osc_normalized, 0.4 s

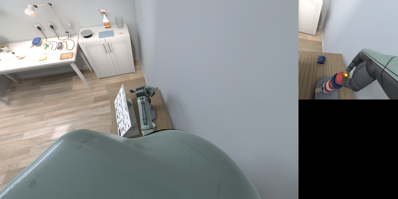R 513 350 1006, 0 0 -100, 99 14 0, 11, tips 18 36 149, 21 78 150, 9 54 83, -13 50 74. Base. Head 35 58. Camera 87 39 1803, 44 30 -85, 57 -82 0

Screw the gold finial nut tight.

[0.000, 0.000, 0.000, 0.000, 0.000, 0.000, 0.87, -0.106, 0.040, -0.004, 0.098, -0.034, -0.001, 0.000, 0.000, 0.000, 0.000, 0.000, 0.000, 0.000, 0.000, 0.000, 0.000, 0.000]
